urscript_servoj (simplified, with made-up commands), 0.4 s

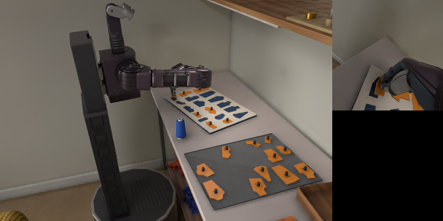R joints 83 14 -102 113 65 -45 22, 348 145 48, 0 1 -100, 7 100 1, 2, tips 14 32 104, 20 44 106, 5 48 106, -8 37 47, -18 35 43. Torso joints 568. Base. Camera -91 -1298 782, 22 84 -49, 95 -30 -8
servoj([1.4491, 0.2447, -1.7805, 1.9774, 1.1328, -0.7802, 0.3758])
rq_move(250)
set_thumb([0.014, 0.032, 0.104])
set_index([0.020, 0.044, 0.106])
set_middle([0.005, 0.048, 0.106])
set_ring([-0.008, 0.037, 0.047])
set_little([-0.018, 0.035, 0.043])
set_torso([0.568])
set_base([0.000, 0.000, 0.0000])

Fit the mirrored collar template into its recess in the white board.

servoj([1.4404, 0.2480, -1.7809, 1.9831, 1.1136, -0.7836, 0.3929])
rq_move(255)
set_thumb([0.013, 0.042, 0.101])
set_index([0.019, 0.040, 0.104])
set_middle([0.005, 0.042, 0.103])
set_little([-0.018, 0.035, 0.042])
